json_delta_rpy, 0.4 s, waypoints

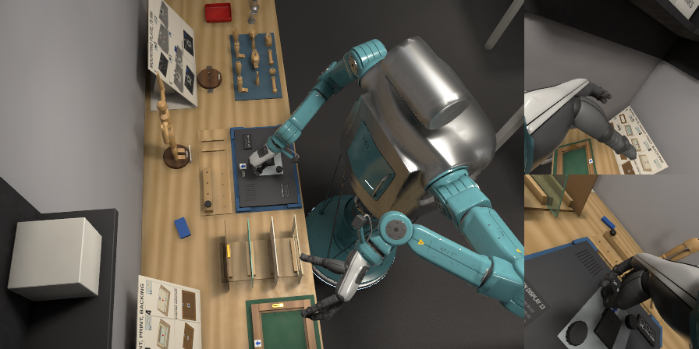R 382 -238 54, -1 0 -100, 100 -9 -1, 4, tips 6 32 125, 28 57 125, 7 45 69. L 510 310 609, 79 -37 -49, -37 -92 11, 96, tips 15 12 123, 21 -106 124, 4 -106 125. Base. Camera 705 472 1591, -19 -40 -90, -92 38 3

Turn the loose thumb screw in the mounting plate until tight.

{"right": {"position": {"x": 1.1, "y": -2.3, "z": -0.4}, "rotation": {"roll": -0.2, "pitch": -0.1, "yaw": 0.1}, "grip": 0.00, "thumb": {"thumb_x": 10.1, "thumb_y": 11.4, "thumb_z": -3.8}, "index": {"index_x": -6.4, "index_y": -8.9, "index_z": -3.8}, "middle": {"middle_x": 0.0, "middle_y": 0.0, "middle_z": -0.7}}, "left": {"position": {"x": 0.4, "y": -0.3, "z": -0.1}, "rotation": {"roll": 0.0, "pitch": 0.2, "yaw": 0.1}}}
